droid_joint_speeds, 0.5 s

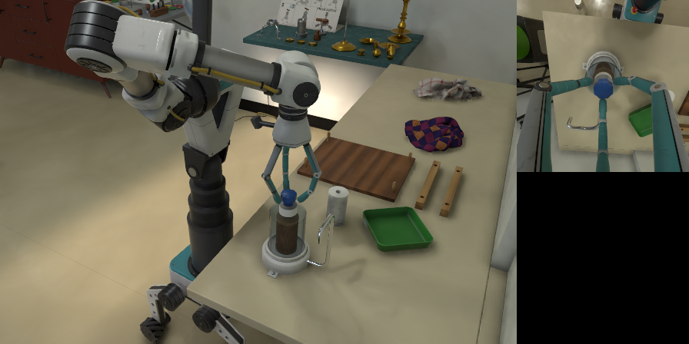R joints -15 136 28 116 -52 72 151, 425 -208 199, 0 0 -100, 35 94 0, 43, tips 0 -28 200, 24 14 200, -24 14 199. Torso joints 263. Camera 824 -939 806, -46 70 -55, 83 55 0

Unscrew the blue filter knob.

[0.00, 0.00, 0.00, 0.00, 0.00, 0.00, 0.00, 0.91, 0.000, 0.042, -0.012, -0.049, -0.028, -0.017, 0.047, -0.027, -0.015, 0.000]
